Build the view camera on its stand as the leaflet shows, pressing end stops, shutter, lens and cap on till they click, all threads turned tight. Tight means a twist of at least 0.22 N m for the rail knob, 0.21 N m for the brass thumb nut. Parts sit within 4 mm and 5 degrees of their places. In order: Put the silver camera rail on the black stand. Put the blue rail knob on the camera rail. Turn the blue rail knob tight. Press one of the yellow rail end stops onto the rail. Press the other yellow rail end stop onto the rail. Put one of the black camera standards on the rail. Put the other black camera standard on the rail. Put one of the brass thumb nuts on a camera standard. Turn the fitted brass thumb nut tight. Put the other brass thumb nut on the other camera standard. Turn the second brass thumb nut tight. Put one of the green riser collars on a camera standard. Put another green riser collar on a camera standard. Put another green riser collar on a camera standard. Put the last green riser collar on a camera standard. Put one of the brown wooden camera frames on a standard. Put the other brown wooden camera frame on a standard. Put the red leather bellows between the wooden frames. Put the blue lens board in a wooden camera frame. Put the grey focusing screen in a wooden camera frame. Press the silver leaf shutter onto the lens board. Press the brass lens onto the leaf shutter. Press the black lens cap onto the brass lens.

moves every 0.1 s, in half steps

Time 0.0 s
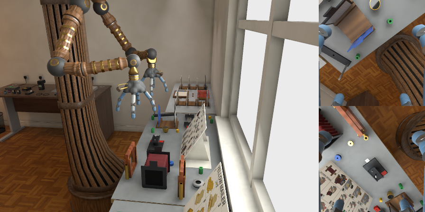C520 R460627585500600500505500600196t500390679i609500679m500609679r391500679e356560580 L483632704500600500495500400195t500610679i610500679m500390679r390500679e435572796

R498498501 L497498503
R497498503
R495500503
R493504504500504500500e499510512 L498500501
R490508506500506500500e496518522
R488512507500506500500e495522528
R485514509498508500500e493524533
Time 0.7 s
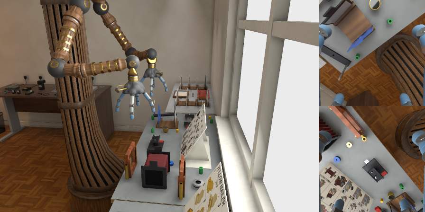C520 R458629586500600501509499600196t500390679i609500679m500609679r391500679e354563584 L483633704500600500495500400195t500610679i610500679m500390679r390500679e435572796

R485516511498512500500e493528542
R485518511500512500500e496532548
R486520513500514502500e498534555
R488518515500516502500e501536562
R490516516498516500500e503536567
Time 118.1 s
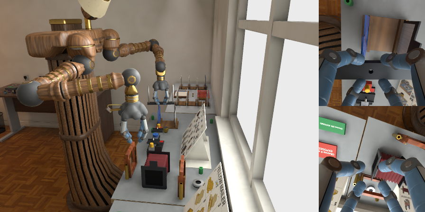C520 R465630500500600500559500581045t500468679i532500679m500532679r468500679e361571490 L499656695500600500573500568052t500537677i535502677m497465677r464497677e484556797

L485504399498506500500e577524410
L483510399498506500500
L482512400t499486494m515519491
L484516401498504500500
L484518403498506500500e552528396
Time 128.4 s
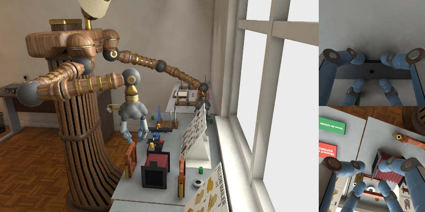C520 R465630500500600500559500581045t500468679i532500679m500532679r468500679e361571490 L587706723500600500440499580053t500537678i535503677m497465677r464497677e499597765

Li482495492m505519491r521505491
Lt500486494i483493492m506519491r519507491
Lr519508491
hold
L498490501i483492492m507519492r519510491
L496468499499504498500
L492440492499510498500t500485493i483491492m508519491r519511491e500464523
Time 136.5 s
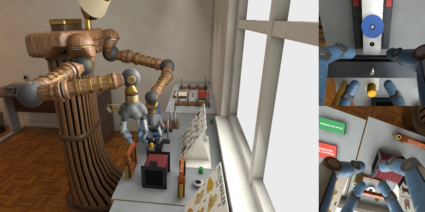C520 R465630500500600500559500581045t500468679i532500679m500532679r468500679e362571490 L484684597501600500581500559084t500551679i554499679m500448679r449500679e511584694

R503502521500478500500t500496500i504500500m500504500r496500500 L499440504e508464502
R507506537500472500500t500491500i510500500m500510500r491500500 L501418504e510454509
R511512552500468500500t500486500i514500500m500514500r486500500 L504406509500498502500i499500500e510450511
R513516561498464500500t500489500i512500500m500512500r488500500 L510398517500494502500e510448519
R514516568498464500500 L518400527502494500500e510448527
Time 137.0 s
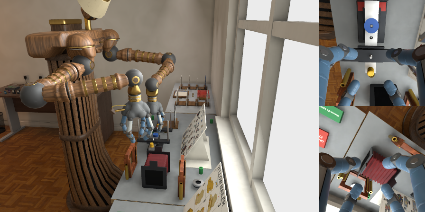C520 R468634511500600500534500594070t500455679i544500679m500544679r456500679e366572489 L485662599500600499579500561082t500551679i551500679m500449679r449500679e514571699

R515518572500464500500 L527406538502494500500e509450537
R517520572500464500500 L535416548502492500500e509450552
R517522572500464500500 L545428559502492500500e508458566
R516524574502464500500 L552440569501490502500e504470571
R516526574502464500500 L557456577500490502500e500476579
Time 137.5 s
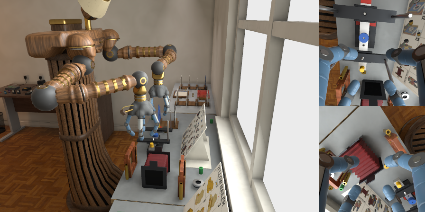C520 R473640530500600499500501600075t500453679i547500679m500547679r453500679e378575488 L496640613500600499575500566082t500551679i551500679m500449679r449500679e516559715

R516528574500464500500 L560472581500490500500e498484582
R517530572500464498500 L562484582502490500500e494490579
R517532572500464498500 L563488582502490500500t500497500i496500500m500504500r503500500e491490576
R515542572500466500500 L563500584502490500500t500491500i490500500m500510500r509500500e488500578
R515544570500466500500 L563504582500490500500t500489500i488500500m500512500r511500500e486506579
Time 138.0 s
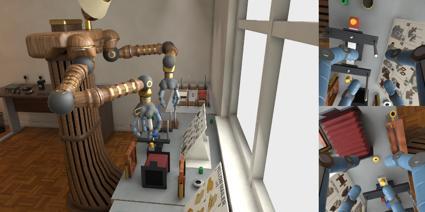C520 R478650550500600499466501594075t500453679i547500679m500547679r453500679e394581489 L514636635500600499568501573075t500547679i548500679m500452679r452500679e514556739

R514552568500464500500 L563512584500490500500t500488500i488500500m500512500r512500500e483508574
R513562563500464498500 L563514584500490498500t500488500i488500500m500512500r512500500e482506563
R512572557500466498500 L562516582502490499500t500490500i489500500m500511500r512500500e482510561
R509580544500470500500e541540519 L562516582502490499500t500497499i494500498m500506498r505500498e479510557
R503586528500476500500e523544514 L560522581500490500500t500499500i499500500m500501500r501500500e480512555
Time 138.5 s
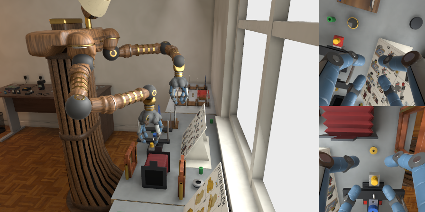C520 R482668565500600499438500578075t500453679i547500679m500547679r453500679e408590493 L532640657500600500561500579042t500531679i531500679m500469679r468500679e508558759

R500584515500484498500 L560526581500490500500t500499500i498500500m500502500r501500500e478518552
R501574504 L562522580500488498500t500492497i489500496m500511496r511500496e480512544
R498568501 L560526579500488498500t500500501i499500500m500501500r500501500e481514541
R498558501e499522506 L558526579500490498500t500500501i499500500m500501500r501500500e483516535
R498546500e499526510 L551524573500490498500t500496498i493500497m500507497r506500497e485516527
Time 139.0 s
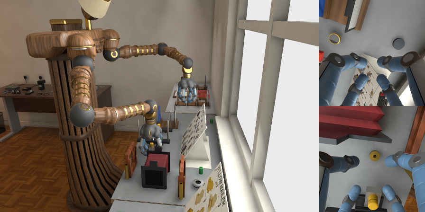C520 R482689567500600500432500573075t500453679i547500679m500547679r453500679e408599496 L549648679500600500553501585037t500529679i527500678m500473678r471500677e502562772

R500524500 L541518556500488500500t500500501i502500501m500498501r500500501e492512515
R498506501 L526514536500490500500t500501501r498500502
L512504518
L500498506
hold
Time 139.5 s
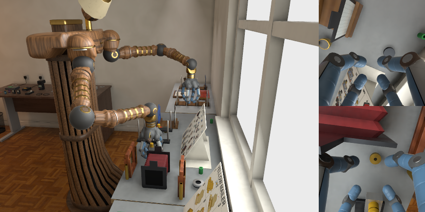C520 R482693567501600499432501574075t500453679i547500679m500547679r453500679e407602496 L555651688499600499547501588038t500529679i528500678m500472678r471500679e500563776

hold
hold
R500522502
R498544500502500500500
R498546500
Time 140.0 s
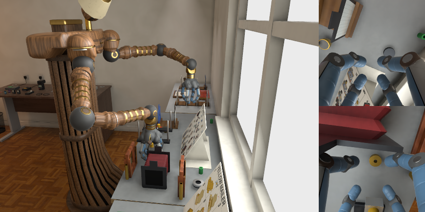C520 R482698567500600500432500574075t500453679i547500679m500547679r453500679e407605497 L555651688500600500547501588038t500529679i529500679m500471679r471500679e500563776

R498538501500500500500
R498532501
R500528502
R500516502
R498504501
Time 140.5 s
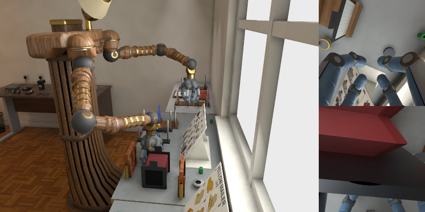C520 R482706567500600500432500574075t500453679i547500679m500547679r453500679e407609499 L555651688500600500547501588038t500529679i529500679m500471679r471500679e500563776

hold
Rt500503500i498500500m500498500r502500500
Rt500509500i492500500m500492500r508500500
Rt500512500i488500500m500488500r511500500
Rt500512500i488500500m500488500r512500500
Rt500505500i494500500m500494500r506500500
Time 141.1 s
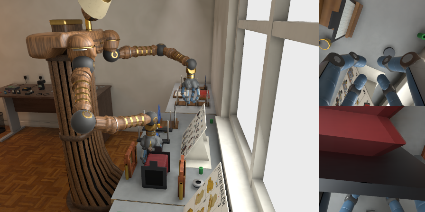C520 R482706567500600500432500574054t500465679i538500679m500537679r462500679e407608499 L555651688500600500547501588038t500529679i529500679m500471679r471500679e500563776

Rt500504500i501500500m500495500r505500500
Rt500503499i496500499m500496499r504500499
Rt500509496i487500495m500488495r512500495
Rt500514494i478500491m500481491r519500491
Rt500513494i479500491m500481491r519500491
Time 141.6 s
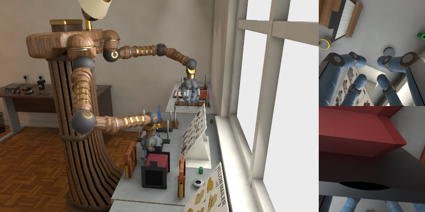C520 R482706567500600500432500574030t500474676i526501675m500524674r476500674e407609499 L555651688500600500547501588038t500529679i529500679m500471679r471500679e500563776

Rt500510496i486499494
Rt500508496i490497496m500494498r506500498
Rt500505498i496496498m501501501r499500501
Rt500501500i502496501m501507504r493499504
Rt500499501i505495502m501510505r490499505
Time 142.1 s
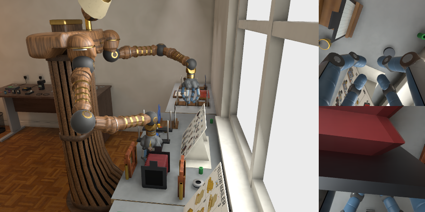C520 R482706567500600500432500574022t500477676i523502675m499518672r482501672e407608499 L555651688500600500547501588038t500529679i529500679m500471679r471500679e500563776

Rr492499504
Rt500501500i501497501m500502501r498500501
Ri496502499m500497499r502500499
Rt500502500i495503499m500495499r504500499
Rt500502499i494502498m500495498r505500498
